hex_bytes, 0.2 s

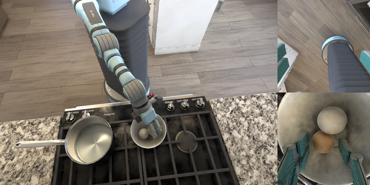R 41 654 188, 29 91 -28, -52 40 76, 53. L 395 458 731, 0 100 0, -63 0 -78, 120. Camera 905, -2 87 48, 100 3 0

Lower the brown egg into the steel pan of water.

8008008008008008008E1800800800800800800000
